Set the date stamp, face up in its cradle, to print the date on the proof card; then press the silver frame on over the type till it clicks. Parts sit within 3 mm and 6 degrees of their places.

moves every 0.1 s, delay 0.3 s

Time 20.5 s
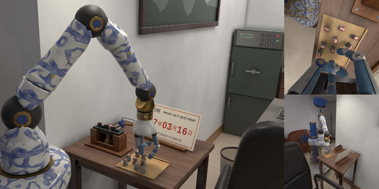C516 R504638515500600500571500570036t500529602i521512647m479513647e461514484

R499511499
R499509500
R500506500
hold
R500501500
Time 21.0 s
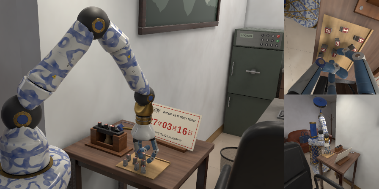C516 R503643514500600500573500569036t500529602i521512647m479513647e463516485

hold
hold
Ri497499501m502498501
hold
Rm503499501
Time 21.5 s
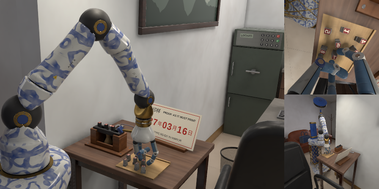C516 R503644514500600500573500569036t500529602i521512647m479513647e463516485

Ri498498500m503499500
Ri498498500m503499500
Ri498498500m502498500
Ri497499500m502498500
Ri497499500m502498500
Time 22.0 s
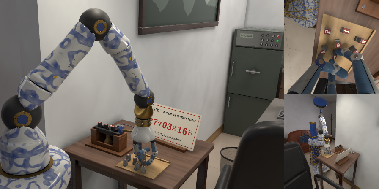C516 R503644514500600500573500569032t500529602i518511648m482511648e463516485

Ri497499500m503499500
Ri498498500m503499500
Ri498498500m503499500
Ri497498500
R500498500i497499500m503499500
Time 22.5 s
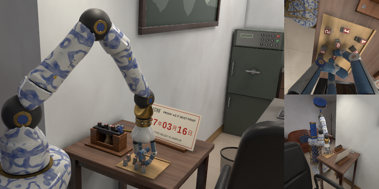C516 R503644514500600500573500569026t500529602i515509648m485509648e463516485

R500489500500501499500
R498477501501504498500i496500500m503499500
R492464507507514493500m504499500
R485458514513524487500m504499499
R478461520519531485500
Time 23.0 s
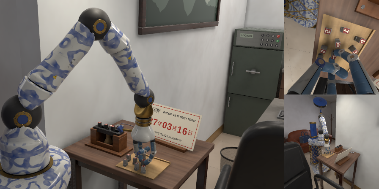C516 R503641514501600500574499568024t500529602i514507649m486508649e460513484

R474468526524535487500
R473474530524537496500
R472477535522539505500
R472480539513539515500e480497506
R472483542504538522500
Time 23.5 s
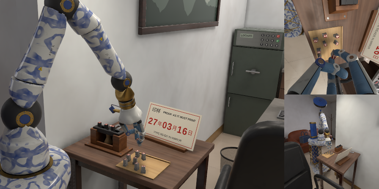C516 R494622524528593523593468519024t500529602i514508650m487507649e434500479

R472489542497536524500
R472496542493532521500
R478504532494523514500
R486510521497513507500
R493508509499505503500
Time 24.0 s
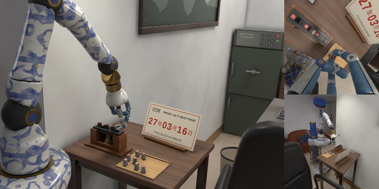C516 R479613545515597518587496451024t500529602i514508650m487507649e429501489

hold
hold
hold
R500501498503494500500
R499503497505490499500
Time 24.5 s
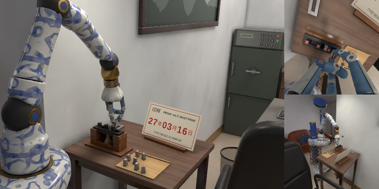C516 R473616553508599511578501437024t500529602i514508650m487507649e430504495

R500506497504492499500
R500510499
R500511501
R499510500
R499507500
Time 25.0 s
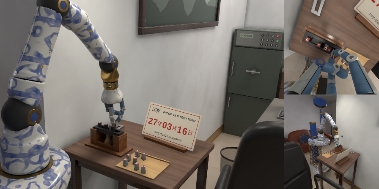C516 R473618552507598517584503445024t500529602i514508650m487507649e432503493

R499504500
R499502500
R499501499500500501500
R499501500497500502500
R501501502495500503500
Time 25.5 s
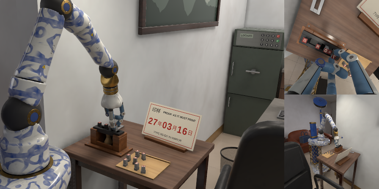C516 R473622552507598517584503445024t500529602i514508650m487507649e433504495

R501502503492500504500
R501503503491500505500
R501504503494500504500
R500504502
hold
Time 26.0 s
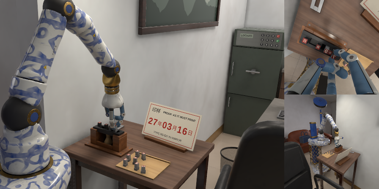C516 R473623553502600508584503445024t500529602i514508650m487507649e435507500

R499502500
hold
hold
hold
hold
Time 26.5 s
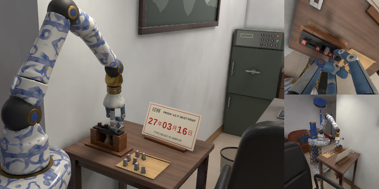C516 R473625554499600505584503445024t500529602i514508650m487507649e436509502

Ri503501500m497501500
hold
Ri502502500m497502500
Ri502502500m498502500
Ri502502500m498502500
Ri503501500m498502500
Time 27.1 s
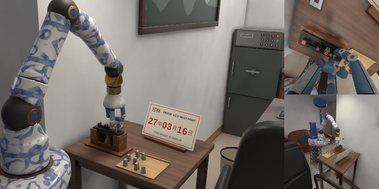C516 R472625554499600505584503445027t500529602i516509650m484508649e436509502

Ri503501500m498502500
Rm497502500
Ri503501500
Ri503502500m497501500
Rm497501499
Ri502502500
R501498500i503502499m498502499
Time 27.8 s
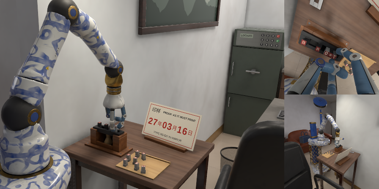C516 R472625554499600505584503445034t500529602i520512650m480512649e436509502

R501490498500501500500m499501499
R504481494501503499500m500500499
R512480479507509495500i499499499m501499499
R521485463513517491500
R526493452519525487500i498499499
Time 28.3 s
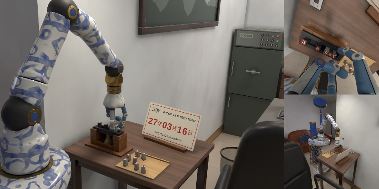C516 R473622553500600505583503444039t500529602i524514649m477513648e435507499

R528501450522530485500i498499499
R530507449516534490500
R533511448508537499500i499499499
R534517452497535512500
R534523456490532522500
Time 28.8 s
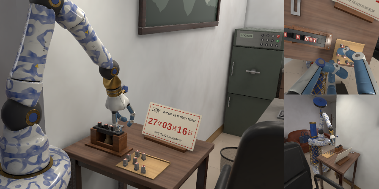C516 R486618533526592528555510417037t500529602i522513648m478512647e428499480

R532530461487529525500
R526533469488524522500
R516531480492515514500
R508525490496508507500
R502514496498503502500e512509504
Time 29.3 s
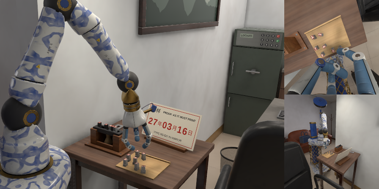C516 R501629509509599506498507400036t500529602i521512647m478512647e446508492

hold
R500500500
hold
R500501501
R500505504500501500500
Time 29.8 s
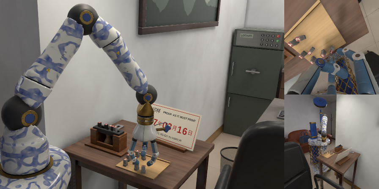C516 R504638505500600500487500401036t500529602i521512647m478512647e453513496

R500509508
R500511507
R500511503
R500508500
R500506500
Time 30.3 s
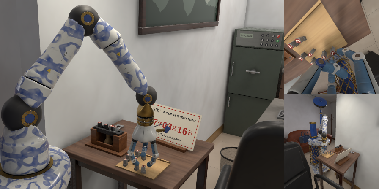C516 R504640507500600500486500401036t500529602i521512647m478512647e454515498

hold
hold
hold
Ri497499500m503499500
hold
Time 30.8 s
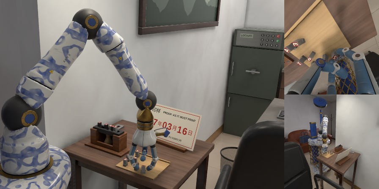C516 R505644507500600500486500401036t500529602i521512647m478512647e456517499

hold
Ri498498501m502498501
Ri498498500m502498500
Ri498498501m502498501
Ri497499500m503499500
Ri497499500m503499500
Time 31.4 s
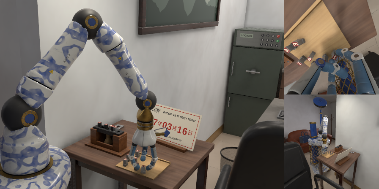C516 R505644507500600500486500401032t500529602i518510647m481511648e456517498

Ri497499500m503499500
Ri497499500m503498500
Ri497498500
Rm503498500
R500498500
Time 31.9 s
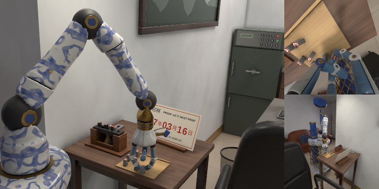C516 R505644507500600500486500401026t500529602i515509648m485509648e456517498

R500490500i497499500m503499500
R499479501501498498500m503500500
R494466507504491493500m504500500
R487458514507483486500m505500499
R479458523509476479500
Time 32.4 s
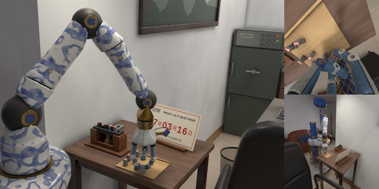C516 R505641507500600500486500401024t500529602i514507649m486507649e453514497

R474463532511471476500
R470469539508466479500
R469475543502464486500
R469482549493464497500
R470486551485465506500
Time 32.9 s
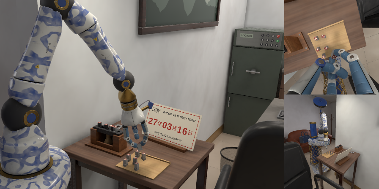C516 R496621519528594520528512405024t500529602i514507649m487508649e430499480

R472492549482470510500
R475498544484476510500
R481506533490484507500
R488511521495491503500
R495508508499497501500
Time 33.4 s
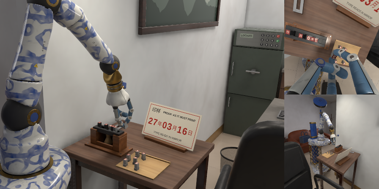C516 R480613544514598517578500437024t500529602i514507649m487508649e429501489

R498503503
hold
hold
R500501499501502503500
R500502498502504505500
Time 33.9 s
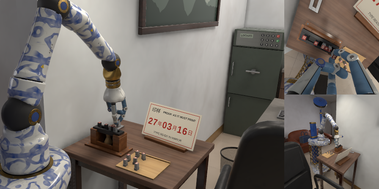C516 R475617552508599511585500447024t500529602i514507649m487508649e431504495

R500506498501504504500
R500510499
R499511500
R499509501
R499506501
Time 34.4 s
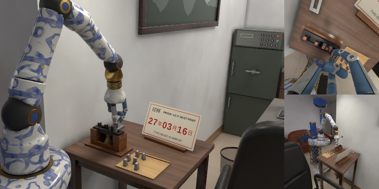C516 R475618551503599513582505443024t500529602i514507649m487508649e433505495

R499505500
R499503499
R499501499
R500500500498500501500
R501501501495500503500
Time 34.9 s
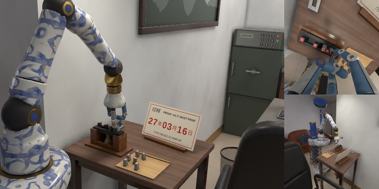C516 R474623551503599512582504443024t500529602i514507649m487508649e434506497

R502503503492500505500
R503504503491500505500
R502504502494500504500
R501503501
R500502500
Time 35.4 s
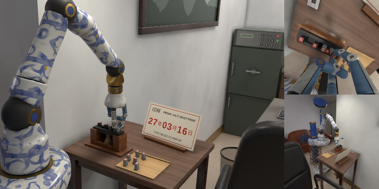C516 R475623552498600504582504443024t500529602i514507649m487508649e436509502

R500502500
hold
hold
R500500499
hold
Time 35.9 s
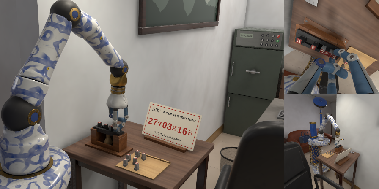C516 R475625552496600501582504443024t500529602i514507649m487508649e437510504

hold
hold
Ri503502500m497501500
hold
Rm498502500
Ri502502500m498502500
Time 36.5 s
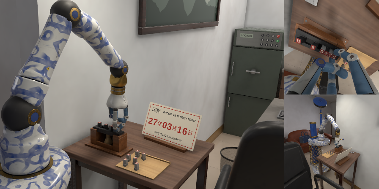C516 R475625552496600501582504443024t500529602i514507649m487508649e437510504

Ri502502500m497501500
Ri502502500m497501500
Ri502502500m497501500
Ri502502500m497501500
Ri502502499m497501499
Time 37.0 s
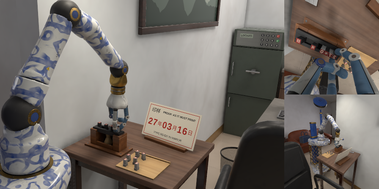C516 R475625552496600501582504443030t500529602i518510649m483510649e437510504

Ri503501500m497501500
Ri503501499m498502499
Ri502501499m498502499
R500498500m498502499
R502490499500499499500i500500499m499500499
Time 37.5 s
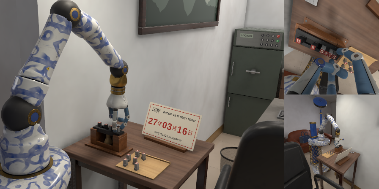C516 R475625552496600501582504443036t500529602i522512648m479512649e437510504

R506483495501496498500i499500499m500499499
R517486486507487493500m501499499
R528494476512477486500
R532502471511469481500
R532509471507464480500
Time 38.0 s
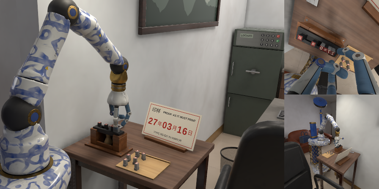C516 R478620550500600505587502450036t500529602i521513647m478512647e436507498

R534515474498461487500
R535519475488461496500e535512498
R533524479483464505500e545522506
R527527484483470510500
R518527489488479509500
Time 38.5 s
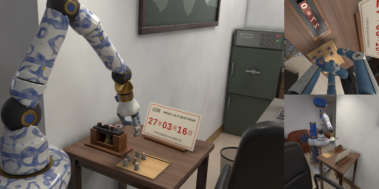C516 R497626535515598515598483513036t500529602i521513647m479512647e444506489

R509523495494489505500
R503513498498495502500
hold
R500500500
hold
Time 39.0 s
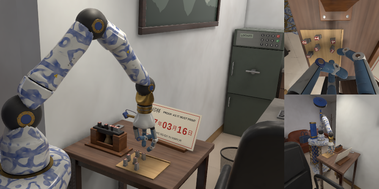C516 R504638530500600500589500546036t500529602i521513647m479512647e460517493

R499501500
R496505498
R494509497
R496511498
R499511499
R499509500
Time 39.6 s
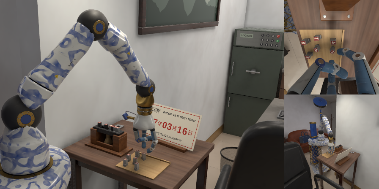C516 R503639529500600500589500547036t500529602i521513647m479512647e460518493

R500506500
R500503500
hold
hold
hold
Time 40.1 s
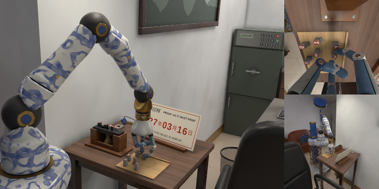C516 R503644529500600500589500547036t500529602i521513647m479512647e462519495

Ri498498501m503499501
hold
Ri498498501
Ri497499500m502498500
Ri497499500m502498500
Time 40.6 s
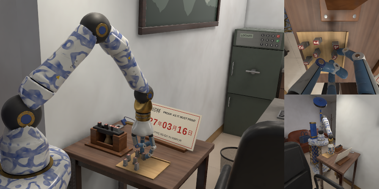C516 R503644529500600500589500546034t500529602i520512648m480512648e462519495

Ri497499500m502498500
Ri498498500m503499500
Ri498498500m503499500
Ri498498500m503499500
Ri497499500m503498500
Ri497499500
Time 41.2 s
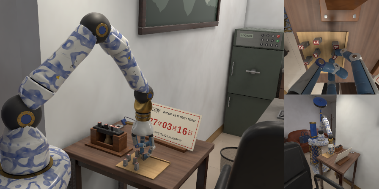C516 R503644529500600500589500546028t500529602i516509648m484509648e462519495

Ri497499500m502498500
R500498500m503499500
R500490500i497499500
R499480500501497499500m503500500
R495469502504485496500m504500500
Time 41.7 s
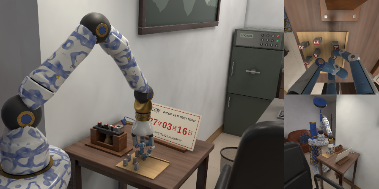C516 R503644529500600500589500546024t500529602i514508648m486507648e462519495

R490463504507473492500i496500499
R486465506509465488500m505500499
R482471509510462485500
R481477512509461485500
R480480513506460485500
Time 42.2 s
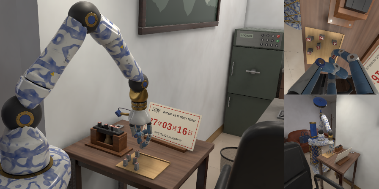C516 R499629531510599511567485573024t500529602i514508649m487508650e452508485

R480483515503459488500
R479485517499458491500
R480487518495458496500
R479489520492458500500
R479490522490459504500
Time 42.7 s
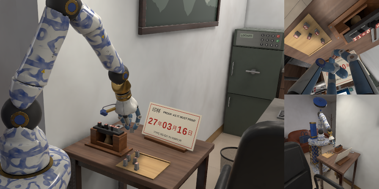C516 R489618539517594530496470595024t500529602i514508649m487508650e443502474

R478492524489460507500
R475496526489461508500e535522515
R474501525491465507500
R479507520495476505500
R484510514499486503500
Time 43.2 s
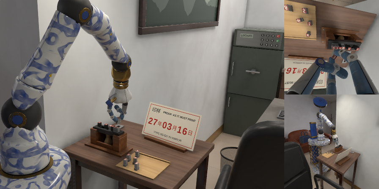C516 R476614550491598516431482570024t500529602i514508649m487508650e455508477

R492508507500494502500
hold
hold
hold
R500501498502500497500
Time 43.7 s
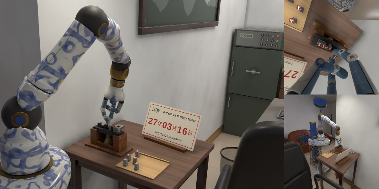C516 R469617556482598509417480552024t500529602i514508649m487508650e462514483

R499503498503500496500
R499504498502501497500
R500504499
R501502500
R501501500500500499500
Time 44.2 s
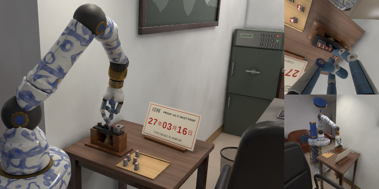C516 R469618556486598511416482552024t500529602i514508649m487508650e460513482

R499501500500500494500
R496501500500500489500
R494502500501501485500
R494503500502501484500
R495501500502501489500
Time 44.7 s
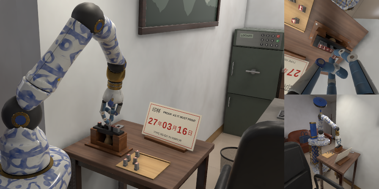C516 R469619556494599511415489552024t500529602i514508649m487508650e456511483

hold
R500499500500500499500
hold
R500501500
R500504500501500500500
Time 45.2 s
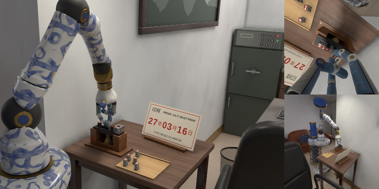C516 R468620556510599513415501553024t500529602i514508649m487508650e447507486

R500508500503499500500
R500507500
R501505500
R500503499
hold
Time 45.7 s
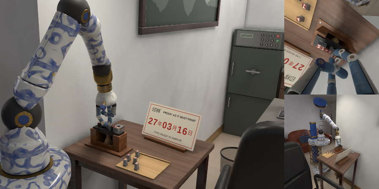C516 R468622556510598516415500552024t500529602i514508649m487508650e448507486

R500500499497500502500
R501501501495500503500
R502502503492500505500
R502503504491500505500
R502504503494500504500
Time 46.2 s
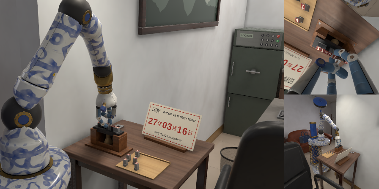C516 R468623555508599512415500552024t500529602i514508649m487508650e450508487

R501504501
R500502500
R500501500
R500501500
hold
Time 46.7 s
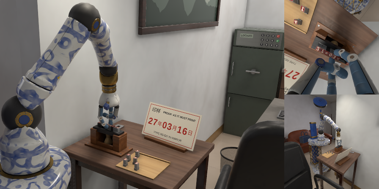C516 R468625556502600504415500552024t500529602i514508649m487508650e455513491

hold
Ri503501500m497501500
hold
Ri502502500m498502500
Ri502502500m498502500
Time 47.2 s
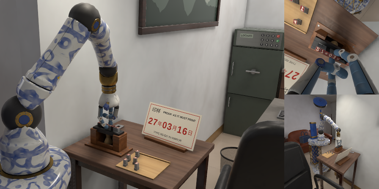C516 R468625556502600504415500552025t500529602i514508649m487508650e455513491

Ri502502500m497501500
Ri503501500m497501500
Ri503501500m497501500
Ri503501500m497501500
Ri502502500m497501500
